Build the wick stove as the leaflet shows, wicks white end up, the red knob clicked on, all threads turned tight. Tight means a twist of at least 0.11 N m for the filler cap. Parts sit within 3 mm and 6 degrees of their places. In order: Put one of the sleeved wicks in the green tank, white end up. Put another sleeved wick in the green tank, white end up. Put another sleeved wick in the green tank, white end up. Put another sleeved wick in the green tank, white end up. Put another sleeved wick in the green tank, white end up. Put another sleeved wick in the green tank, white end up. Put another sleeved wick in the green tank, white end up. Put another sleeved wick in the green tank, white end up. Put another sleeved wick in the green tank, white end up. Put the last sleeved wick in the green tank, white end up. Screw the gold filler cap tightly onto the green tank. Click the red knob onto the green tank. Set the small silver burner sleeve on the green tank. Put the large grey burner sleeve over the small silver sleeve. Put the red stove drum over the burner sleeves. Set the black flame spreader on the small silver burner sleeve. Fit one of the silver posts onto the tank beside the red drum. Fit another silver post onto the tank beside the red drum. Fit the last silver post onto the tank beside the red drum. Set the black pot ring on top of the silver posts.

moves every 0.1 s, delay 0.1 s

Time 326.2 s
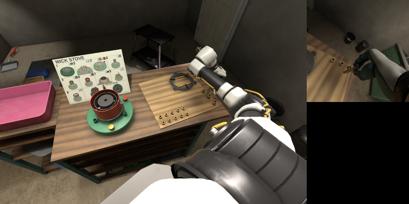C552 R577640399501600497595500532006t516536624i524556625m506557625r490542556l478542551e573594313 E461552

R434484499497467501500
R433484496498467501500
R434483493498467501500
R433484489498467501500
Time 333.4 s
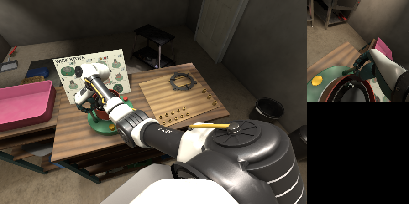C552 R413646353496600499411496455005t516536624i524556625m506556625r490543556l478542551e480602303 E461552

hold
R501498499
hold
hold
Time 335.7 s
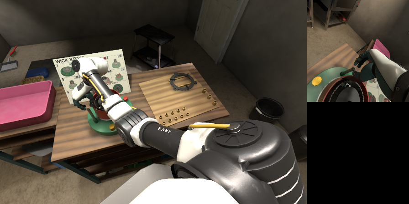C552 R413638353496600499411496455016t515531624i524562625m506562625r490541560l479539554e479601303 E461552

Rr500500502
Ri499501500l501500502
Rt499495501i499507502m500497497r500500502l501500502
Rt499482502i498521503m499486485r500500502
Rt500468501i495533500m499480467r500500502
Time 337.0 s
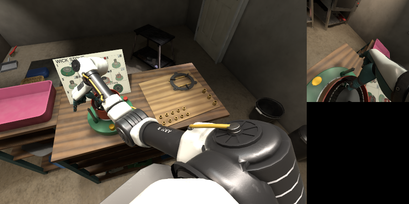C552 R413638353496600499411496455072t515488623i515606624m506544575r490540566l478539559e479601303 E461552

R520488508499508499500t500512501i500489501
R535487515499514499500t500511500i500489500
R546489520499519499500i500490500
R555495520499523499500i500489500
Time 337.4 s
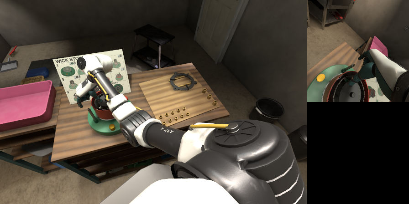C552 R420635357497600499407497464052t515501626i515592625m506544574r490540566l478539559e484605304 E461552

R558499519500525500500t500503499i500496500
R560503515500525500500t500509500i500496500
R561505513501525500500t500502500i500497500m500500499
R561508510501526500500t500505500i501492500m500500497r500501498l500501498
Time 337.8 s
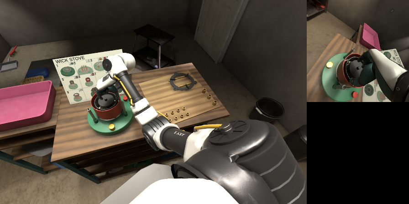C552 R441635364497600500400497495041t515508625i515583626m506544574r490540566l478539559e502615304 E461552

R561510508502526500500t500502500i500499500m500499500r500500501l500501500
R560512505501525500500m500500501r500500501
R560514503501524499500t500498500i500502500l501500501
R559517502501524499500t500502500i500501500
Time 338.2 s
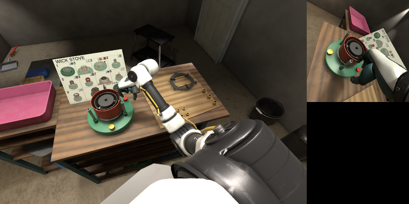C552 R464639368497600502404496528035t515511625i515579626m506543574r490540566l478539559e528621301 E461552

R559518501501523499500
R556519501501521498500
R552518500500519498500
R541516498500515499500
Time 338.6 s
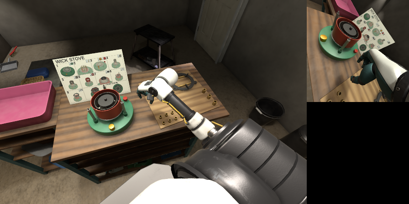C552 R487646370499600504417497556034t515513625i515580626m506544574r490540566l479539559e556618295 E461552

R529511495500510500500
R515506495500505500500
hold
hold
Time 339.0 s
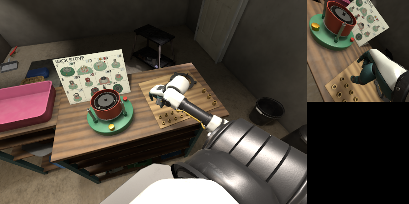C552 R499651368500600504426497568034t515513625i515580626m506544574r490540566l479539559e571611292 E461552

hold
hold
R499499500
R499500501
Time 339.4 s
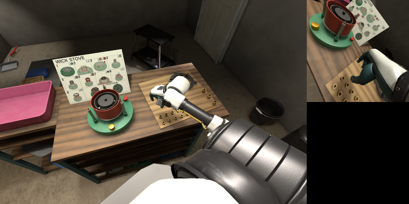C552 R500651368500600504427498568034t515513625i515580626m506544574r490540566l479539559e571611292 E461552

hold
hold
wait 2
B498498503
B496495507
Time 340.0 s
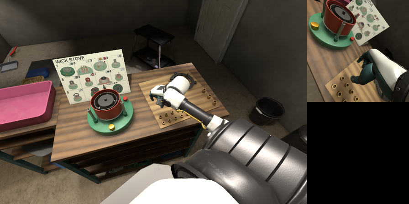C552 R500651369500600504427498568034t515513625i515580626m506544574r490540566l479539559e571611292 E461552

B493491512
B489488516
R501499499500501500500 B486484521
B483481526
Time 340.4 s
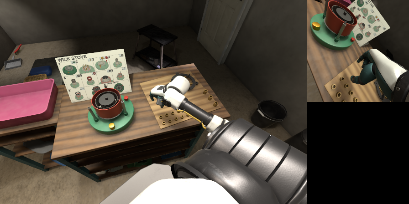C552 R500652369500600504427498568034t515513625i515580626m506544574r490540566l479539559e573611293 E461552

B481477531
B479475534
B477472537
B474470541
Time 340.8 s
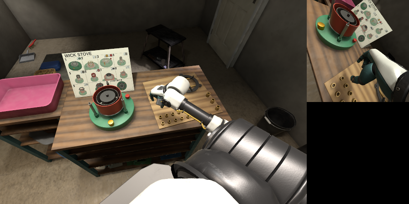C552 R500652369500600504427498569034t515513625i515580626m506544574r490540566l479539559e571611292 E461552

B473467544
B472466545
R499499500 B471465546
B470464547
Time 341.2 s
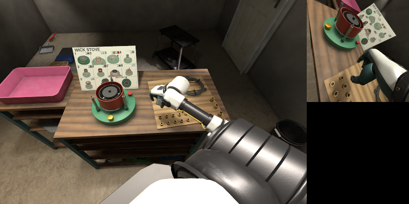C552 R500651369500600504427498569034t515513625i515580626m506544574r490540566l479539559e571612292 E461552

B470464548
B471464548
B472465547
B472466545
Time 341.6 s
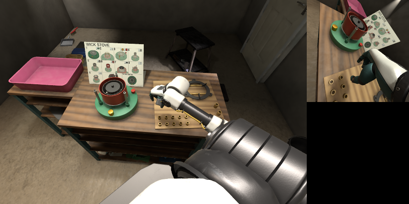C552 R500652369500600504427498568034t515513625i515580626m506544574r490540566l479539559e570612292 E461552

B473467544
B474468542
B476471538
B477474536
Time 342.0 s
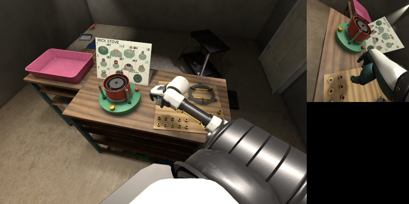C552 R499651369500600504427498568034t515513625i515580626m506544574r490540566l479539559e570612292 E461552

B480477532
B482479529
B485483523
B488486519
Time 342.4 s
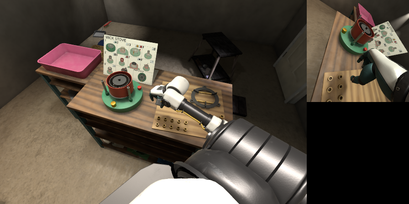C552 R499651369500600504427498568034t515513625i515580626m506544574r490540566l479539559e570612292 E461552

B491489514
B495493509
hold
hold
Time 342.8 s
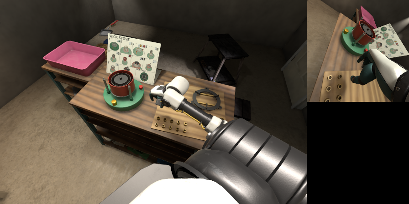C552 R499651369500600504427498568034t515513625i515580626m506544574r490540566l479539559e569612292 E461552

hold
hold
hold
hold
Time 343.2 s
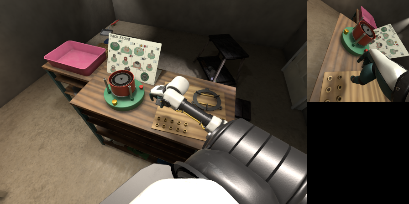C552 R500652369500600504427498569034t515513625i515580626m506544574r490540566l479539559e571612292 E461552

hold
hold
hold
R511500503500506500500
R525503506501512500500
